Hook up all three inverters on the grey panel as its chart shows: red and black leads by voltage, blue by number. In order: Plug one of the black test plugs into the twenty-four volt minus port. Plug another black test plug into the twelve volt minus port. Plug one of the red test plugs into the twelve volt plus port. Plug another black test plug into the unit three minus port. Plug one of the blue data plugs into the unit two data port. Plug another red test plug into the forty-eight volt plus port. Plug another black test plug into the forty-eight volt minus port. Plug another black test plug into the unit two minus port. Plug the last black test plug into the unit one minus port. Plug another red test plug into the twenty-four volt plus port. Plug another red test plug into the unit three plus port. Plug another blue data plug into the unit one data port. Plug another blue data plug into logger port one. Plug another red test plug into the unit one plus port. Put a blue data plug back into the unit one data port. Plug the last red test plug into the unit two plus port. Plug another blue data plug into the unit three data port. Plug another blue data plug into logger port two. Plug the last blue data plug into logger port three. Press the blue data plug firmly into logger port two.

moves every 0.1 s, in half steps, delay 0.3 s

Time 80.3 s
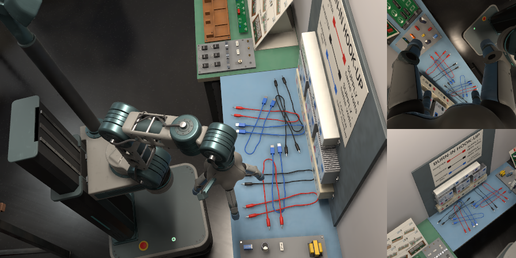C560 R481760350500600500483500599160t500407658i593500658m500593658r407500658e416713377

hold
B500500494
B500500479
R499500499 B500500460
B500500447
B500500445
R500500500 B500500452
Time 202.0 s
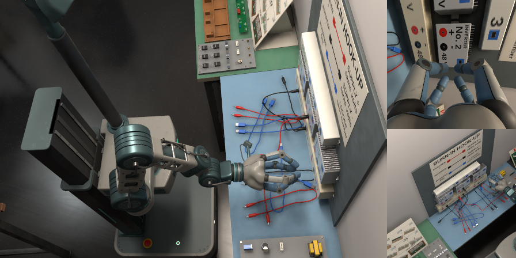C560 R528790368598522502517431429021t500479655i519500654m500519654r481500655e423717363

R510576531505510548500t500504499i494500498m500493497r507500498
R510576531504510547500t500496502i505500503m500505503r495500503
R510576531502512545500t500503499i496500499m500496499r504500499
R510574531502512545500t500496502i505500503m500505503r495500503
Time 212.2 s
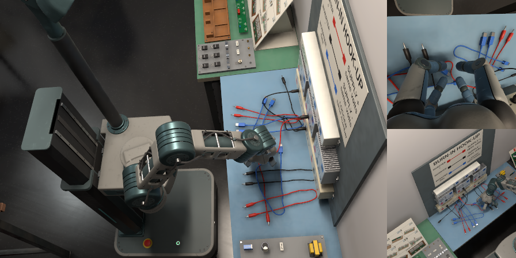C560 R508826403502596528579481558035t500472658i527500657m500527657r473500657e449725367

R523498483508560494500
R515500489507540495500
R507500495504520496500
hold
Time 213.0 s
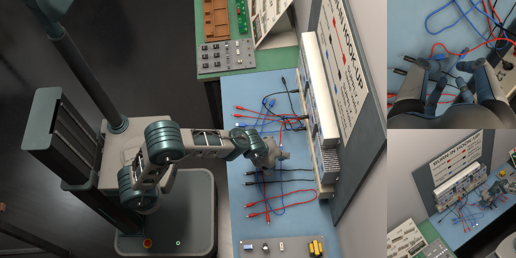C560 R518826397529593522595475483035t500472658i527500657m500527657r473500657e443723367

R484520518500502500500t500513494i481500491m500481491r519500491
R477530525t500505498i493500497m500493497r507500497
R474534525t500513494i480500490m500480490r520500490
R482532516t500498502i502500502m500502502r498500502
R493526507t500507497i489500495m500489495r511500495
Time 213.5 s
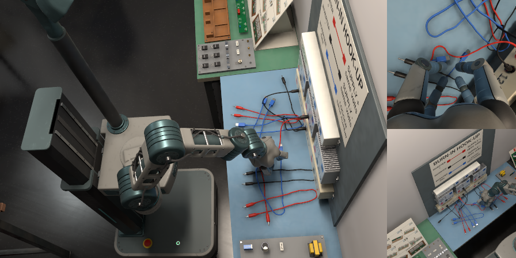C560 R516829399529593522595475482019t500480655i518500654m500518654r482500654e443723369

R499518501t500495503i505500504m500505504r495500504
R500514500t500493503i510500505m500510505r490500505
R500510500t500495503i506500504m500505504r494500504
R500512500499500501500t500503499i495500498m500495498r502500500
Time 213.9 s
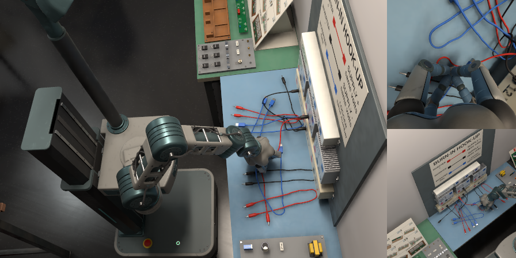C560 R513835402529593521595475482008t500485653i511500651m500512652r489500651e445725371

R497516500t500513494i481500490m500481490r513500494
R497518503t500515492i478500487m500479487r516500491
R501518501t500518490i479500486m500479486r518500489
R504518498m500478485
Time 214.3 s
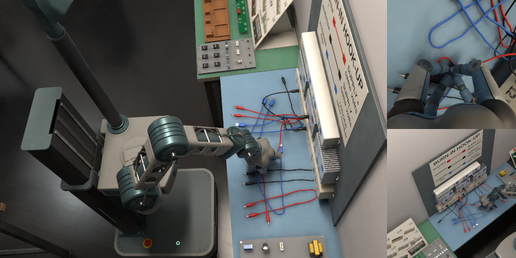C560 R513836402530593521595474482018t500480656i517500655m500517655r488500652e446725371

R506516497t500516491i480500486m500477484r514500492
R504512496t500510495i483500489m500480487r511500495
R503514497t500506498i488500493m500485492r506500499
Rt500503499i493500496m500491495r500500502
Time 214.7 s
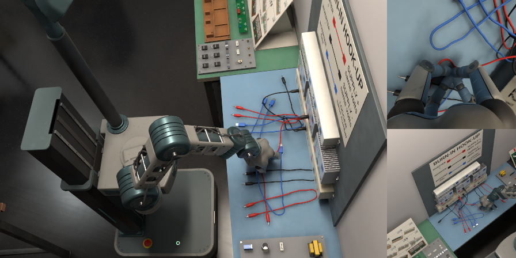C560 R513838402529593521595475482005t500487652i509500651m500511653r496500647e446726371

Rt500499501i498500499m500496498r495500505
Rt500496502i504500502m500501500r490500507
R503512497m500501501
R503508497
R503502497t500501500i499500500m500497499r490500507
R503496497t500502500i497500499m500495498r492500507
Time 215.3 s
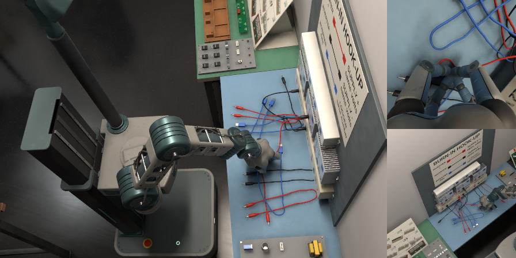C560 R513838402529593521595475482011t500484654i512500654m500514654r497500647e447726371

R501482499t500503499i496500498m500494497r493500506
R501470499t500504499i495500498m500493497r496500504
R500466500t500504499i495500498r500500501
R500470500t500504498i494500497m500492496r503500498
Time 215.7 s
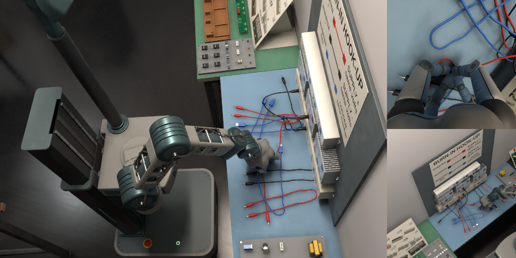C560 R513837402529593521595475482012t500483655i512500654m500514655r494500649e446725371

R500482500t500499503i504500504m500502503r495500505
Rt500499503i504500504m500501503r495500505
Ri503500504r496500505
R500500500t500504501i499500502m500497501r501500502
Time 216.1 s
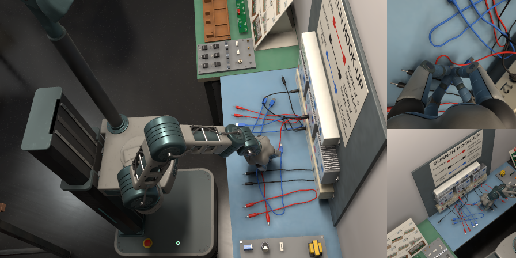C560 R513830402529593521595475482007t500486654i510500653m500513654r491500652e442723370

Rt500505500i497500501m500496500r504500500
Rt500505500i495500500m500495500r505500500
Rt500506500i494500500m500494500r506500500
Rt500500499i501500499m500501499r499500499
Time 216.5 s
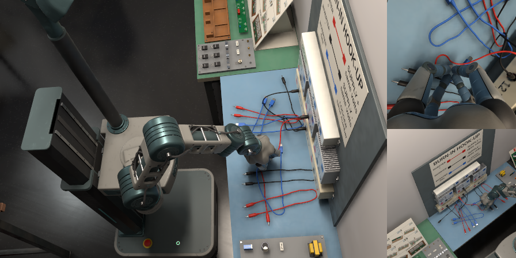C560 R513830402529593521595475482007t500487658i513500657m500513658r487500658e442723370

R504498496t500485499i515500499m500514499r485500499
R508492488t500483499i516500498m500516498r484500498
R513486480t500487499
R519482474
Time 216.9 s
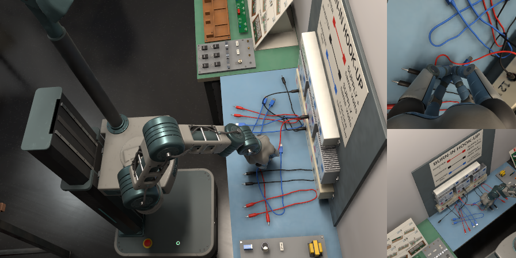C560 R513830402529593521595475482006t500488659i512500659m500513659r488500659e442723370

R519484474m500502500
R515488481
R508494488
R503498497
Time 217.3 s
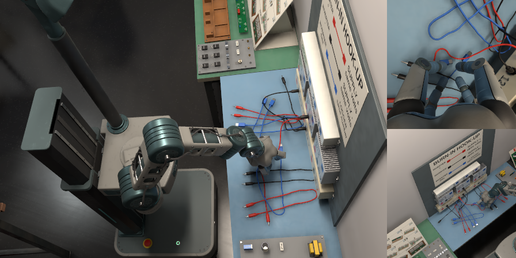C560 R516827397529593521595475482035t500473657i527500657m500527657r473500657e443722367

hold
R500500500
hold
hold
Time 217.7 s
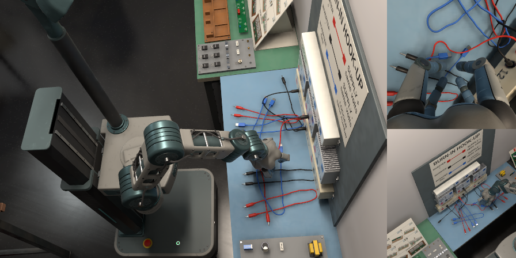C560 R517826395529593521595475482036t500473657i527500657m500527657r473500657e443722367

R495516512
R487534523501502499500
R484548529
R484550526500502500500
R492542517
R496532507
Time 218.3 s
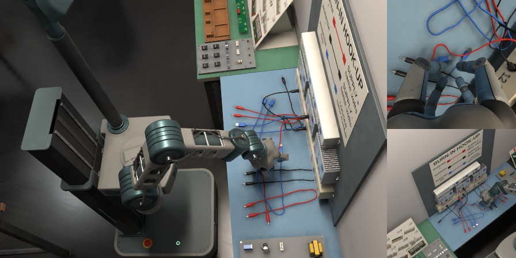C560 R516831398529593521595475481036t500473657i528500657m500527657r473500657e445724369

R499518501
Rt500502501i497500500m500497500r502500501
R500512500500500500500t500508497i483500493m500483493r514500494
R501510499t500519490i467500481m500467481r530500483
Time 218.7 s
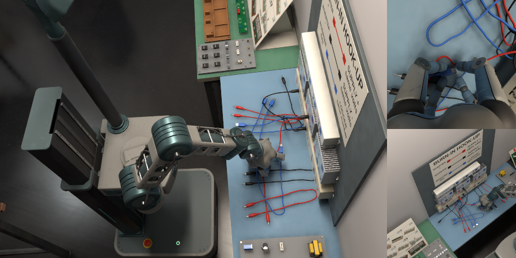C560 R514838401529593521595474481034t500474656i528500657m500527657r474500656e448725371

Rt500525485i461500473m500461472r537500474
Rt500517491i478500486m500479487r526500484
Rt500513493i485500491m500487492r519500489
R500504497t500516491i482500488m500484489r522500487
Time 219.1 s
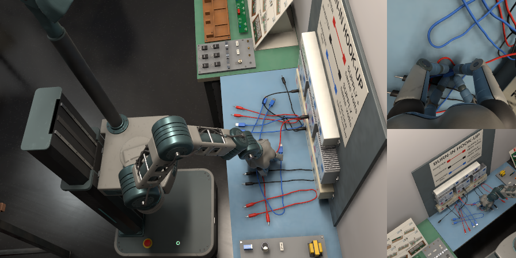C560 R514839402529593521595475481013t500481654i515500652m500513652r483500653e448726371

Rt500521487i475500482m500477483r529500480
R500506497t500522487i474500481m500476482r530499479
Rt500522486i474500480m500476481r530499478
R500508497r530499479
hold
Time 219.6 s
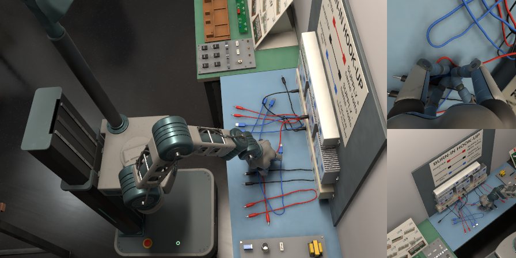C560 R514839402530593521595474481008t500481653i511500650m500508649r485500652e448726371

hold
R500506497
R500502497t500522487m500475480r529499479
R500498497
R500490497
R501476499t500520489i476500483m501477482r526499483
R501466501t500515493i483500489m501483488r519499489
